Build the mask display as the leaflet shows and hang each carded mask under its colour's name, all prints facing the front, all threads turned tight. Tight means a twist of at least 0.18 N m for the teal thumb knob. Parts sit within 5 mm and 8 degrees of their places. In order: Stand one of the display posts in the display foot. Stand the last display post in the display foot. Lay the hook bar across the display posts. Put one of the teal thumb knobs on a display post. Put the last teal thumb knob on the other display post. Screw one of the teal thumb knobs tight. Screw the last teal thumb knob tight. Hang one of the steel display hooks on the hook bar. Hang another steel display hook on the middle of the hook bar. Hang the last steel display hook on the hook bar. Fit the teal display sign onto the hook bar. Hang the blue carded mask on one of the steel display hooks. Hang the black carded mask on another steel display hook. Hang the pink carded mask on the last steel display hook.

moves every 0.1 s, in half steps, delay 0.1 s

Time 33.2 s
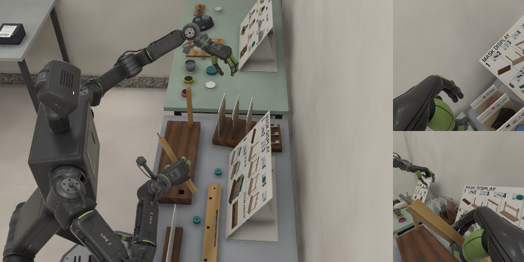C545 R474818535496560580592472527016t515532624i524563625m506564625r490543556l478542551e446803414 L524795636531594485415534540037t515479625i524427626m507428625r490460566l478461560e423790645

R500504497522520520500
R500504497522520520500
R500504497521520522500
R499504499521520522500
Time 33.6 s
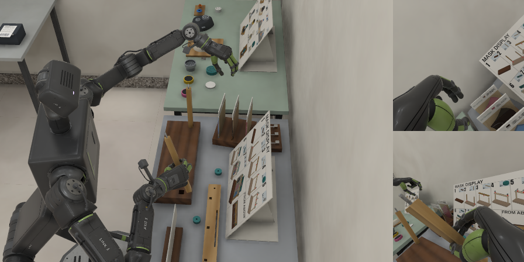C545 R474819535500546589598484508016t515532624i524563625m506564625r490543556l478542551e441813415 L524795636531594485415534540037t515479625i524427626m507428625r490460566l478461560e423790645

R499506499521520522500
R499510499519520523500
R499516499519518523500
R499524499515514516500
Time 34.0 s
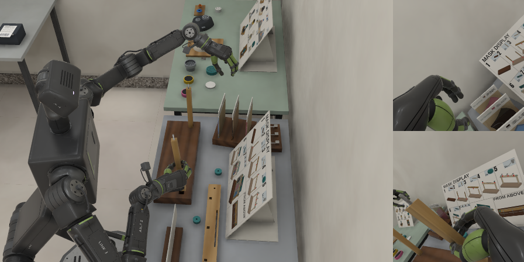C545 R475821535507531595600503492016t515532624i524563625m506564625r490543556l478542551e435822418 L524795636531594485415534540037t515479625i524427626m507428625r490460566l478461560e423790645

R499534499507508510500e479522505
R497530497e487510499
hold
hold
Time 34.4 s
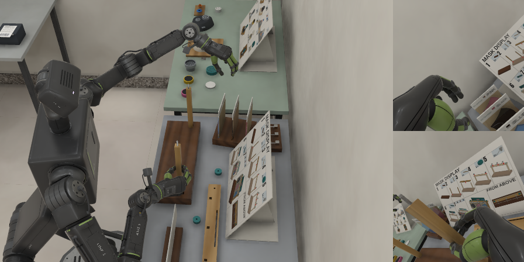C545 R475826535508530595599506489016t515532624i524563625m506564625r490543556l478542551e432826419 L524795636531594485415534540037t515479625i524427626m507428625r490460566l478461560e423790645

hold
R500502500504498498500
R500508500508496497500
R499508499
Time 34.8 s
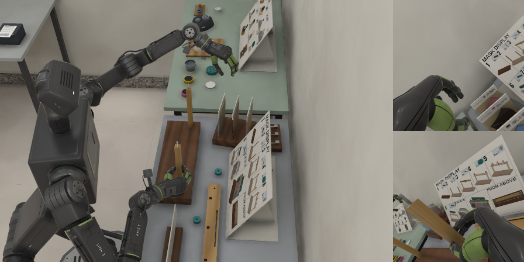C545 R475827536507527596599506491016t515532624i524563625m506564625r490543556l478542551e431827419 L524795636531594485415534540037t515479625i524427626m507428625r490460566l478461560e423790645

R498504496
R498504496
R499508499
R499510499
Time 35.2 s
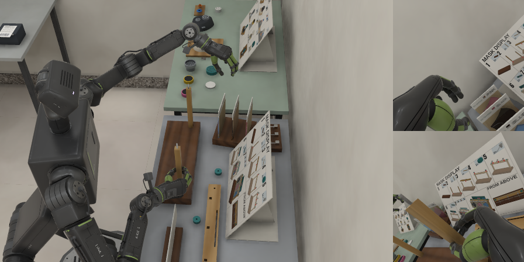C545 R475829535507526596599505491016t515532624i524563625m506564625r490543556l478542551e429827418 L524795636531594485415534540037t515479625i524427626m507428625r490460566l478461560e423790645

R499508499501500499500
hold
hold
hold
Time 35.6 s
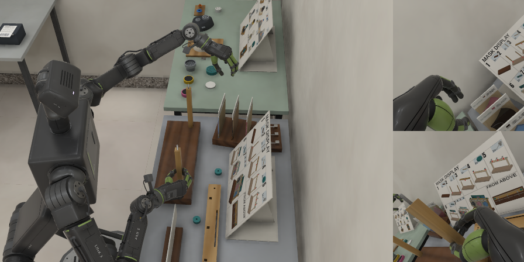C545 R475830536507526596600505491016t515532624i524563625m506564625r490543556l478542551e428828419 L524795636531594485415534540037t515479625i524427626m507428625r490460566l478461560e423790645

R497510497
R497524497
R500528497
R499526499t501507498i499498500m500496499
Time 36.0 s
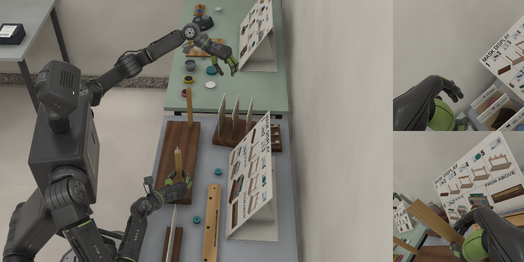C545 R475835535507526596600505491016t515532624i524563625m506564625r490543556l478542551e426830419 L524795636531594485415534540037t515479625i524427626m507428625r490460566l478461560e423790645

R499516499t500502500i500499500m500499500
Rt500499500i500501500m500501500
Rt500497500i500503500m500503500
Rt500495500i500505500m500505500
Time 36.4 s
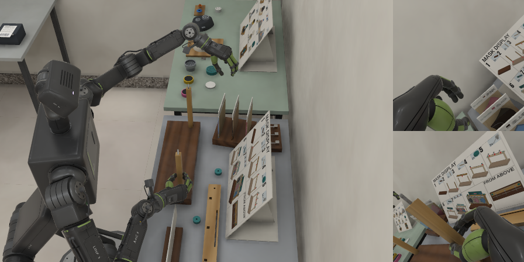C545 R475837536507526596600505491021t516530624i524565626m506566625r490543556l478542551e424831419 L524795636531594485415534540037t515479625i524427626m507428625r490460566l478461560e423790645

Rt500491500i500508500m500508500r500498504l501498502
Ri500506500m500505500r500499503l500499503
Rt499495500r500498507l501498506
Rr500500504
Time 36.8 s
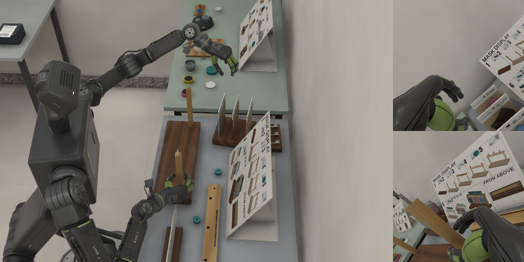C545 R475837536507526596600505491035t515522624i524572626m506572625r490541560l478540554e424831419 L524795636531594485415534540037t515479625i524427626m507428625r490460566l478461560e423790645

Rr500500504l500500502
Rr500500502l500500502
Rr500500502
Rl500499502
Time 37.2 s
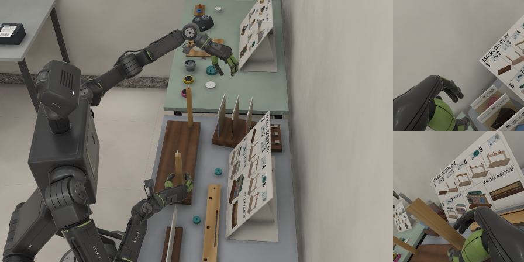C545 R475837536507526596600505491036t515521624i524572626m506572625r490541565l479539559e424831419 L524795636531594485415534540037t515479625i524427626m507428625r490460566l478461560e423790645

Rr500499501
Rr500499501
R498496496r500499501
R496492480l501500501
R496490463t500494500i500506500m500506500e493472466
R500488450497500500500t500488500i500511500m500512500
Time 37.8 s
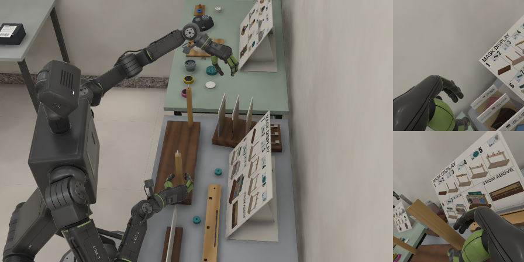C545 R475836533507526596599505491036t515521624i524572626m506572625r490540566l479539560e423828416 L524795636531594485415534540037t515479625i524427626m507428625r490460566l478461560e423790645

R505488445492500500500i500510500
R518494448482500499500
R528502455472498501500
R534510460466498501500
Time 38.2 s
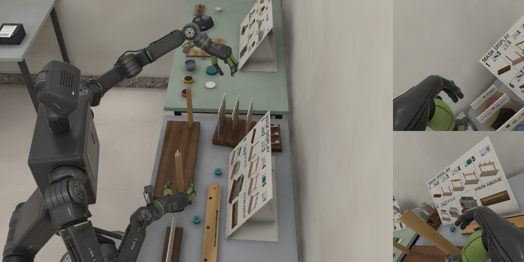C545 R478836521507539592599504491059t515510624i524583626m506584625r490540566l479539560e426816407 L524795636531594485415534540037t515479625i524427626m507428625r490460566l478461560e423790645

R535514465466500501500
R535516465466500501500
R534518466465498500500
R534520469465498500500e534464504
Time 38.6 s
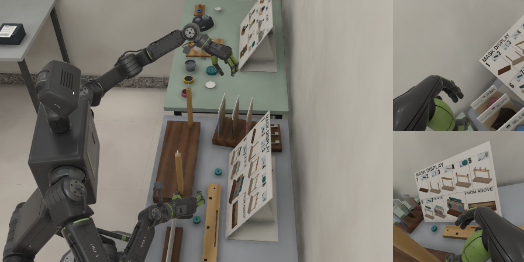C545 R486840514506558581599503490059t515510624i524583626m506584625r490540566l479539560e433806405 L524795636531594485415534540037t515479625i524427626m507428625r490460566l478461560e423790645

R534524472466500501500
R536526473466500501500
R534530475465498500500
R533532476465498500500
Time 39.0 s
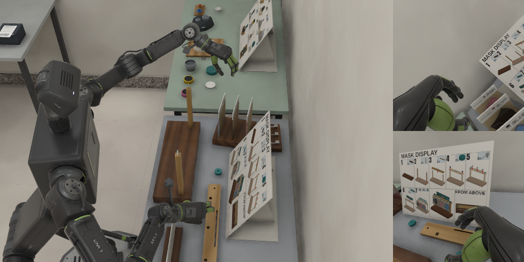C545 R494847507505579561600501491059t515510624i524583626m506584625r490540566l479539560e439802408 L524795636531594485415534540037t515479625i524427626m507428625r490460566l478461560e423790645

R532534478466500501500
R530536479466500501500
R528538482467500500500
R525534485470500500500
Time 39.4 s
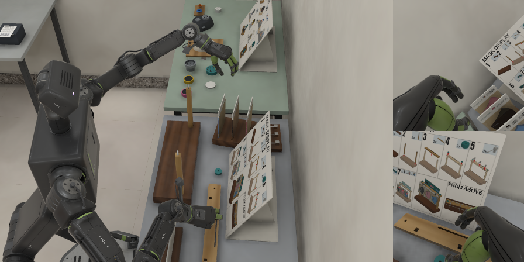C545 R501855502504591542600500491059t515510624i524583626m506584625r490540566l479539560e446802413 L524795636531594485415534540037t515479625i524427626m507428625r490460566l478461560e423790645

R519528488476500500500e525498523
R510514493487500499500
hold
hold
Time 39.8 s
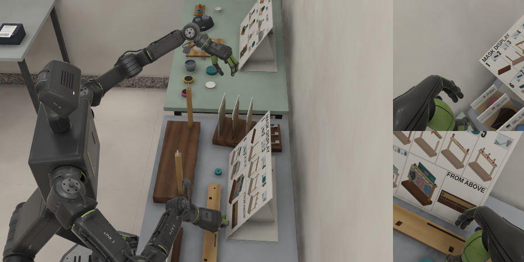C545 R504860499503596528600499492059t515510624i524583626m506584625r490540566l479539560e449802417 L524795636531594485415534540037t515479625i524427626m507428625r490460566l478461560e423790645

R499498499500500500500
hold
R500502497
R499514499
R497526497499500501500
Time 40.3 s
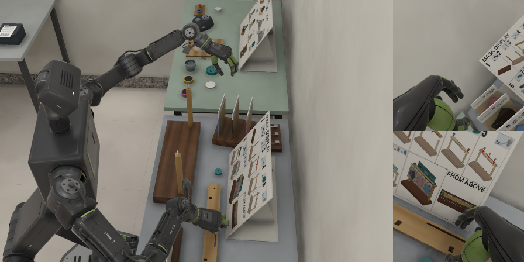C545 R504861499503596528600499491059t515510624i524583626m506584625r490540566l479539560e449803417 L524795636531594485415534540037t515479625i524427626m507428625r490460566l478461560e423790645

R497532497
R499528499t500503500
R499516499t500502500i500499500m500498500
R499506499
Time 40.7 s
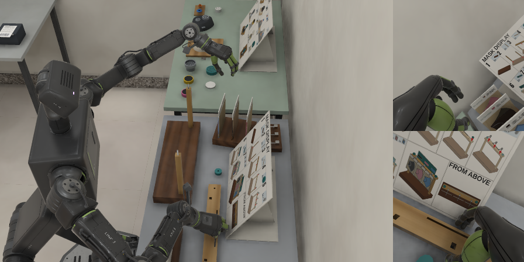C545 R504868499502596528600500492057t515511624i524583626m506584625r490540566l479539560e449805418 L524795636531594485415534540037t515479625i524427626m507428625r490460566l478461560e423790645

hold
hold
Rt500505500i500495500m500495500
hold
Ri500495500m500495500
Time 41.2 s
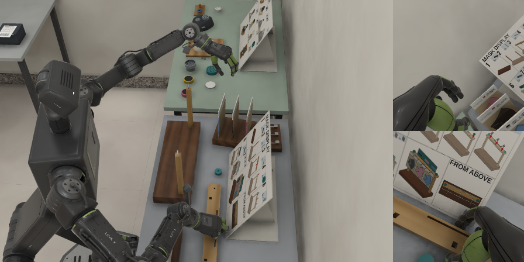C545 R504868499503596528600500492051t515514624i524580626m506580625r490540566l479539560e449806418 L524795636531594485415534540037t515479625i524427626m507428625r490460566l478461560e423790645

Rt500499500i500495500m500495500
Ri500498500m500499500
Rt500505499i500498499m500498499l500500499
Rt501512499i500497499m500497499r500500497l500500498
Rt501516498i499495499m500495499l501500497
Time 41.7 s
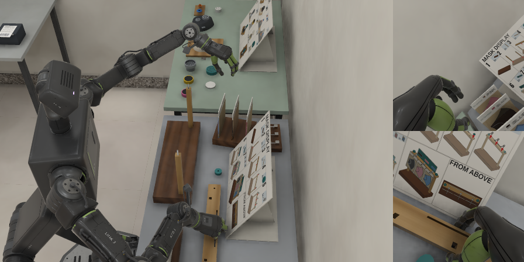C545 R504868499503596528600500492047t515515624i524577625m506577625r490540565l479539559e449806418 L524795636531594485415534540037t515479625i524427626m507428625r490460566l478461560e423790645

R499496499i499494499r500500497
R499482499t501514498i499492499m500493498r500500497l501501497
R499464499r500500497
R499456499r500500497l500500498
